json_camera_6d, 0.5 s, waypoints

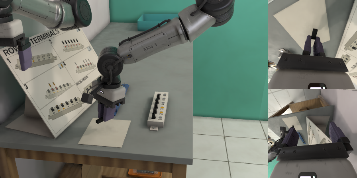R -315 -65 758, 2 91 42, -98 -5 16, 94. L -85 79 936, -11 90 42, -74 -36 57, 11. Camera 519, -2 -91 -42
{"right": {"position": [-0.315, -0.065, 0.758], "rotation": [-0.171, 0.421, -0.891, -0.985, -0.051, 0.165], "gripper": 0.094}, "left": {"position": [-0.085, 0.079, 0.936], "rotation": [-0.660, 0.251, -0.708, -0.743, -0.356, 0.566], "gripper": 0.011}}

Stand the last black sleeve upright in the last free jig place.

{"right": {"position": [-0.315, -0.065, 0.757], "rotation": [-0.171, 0.421, -0.891, -0.985, -0.051, 0.165], "gripper": 0.094}, "left": {"position": [-0.014, 0.006, 0.990], "rotation": [-0.121, 0.720, -0.684, -0.862, -0.418, -0.288], "gripper": 0.000}}
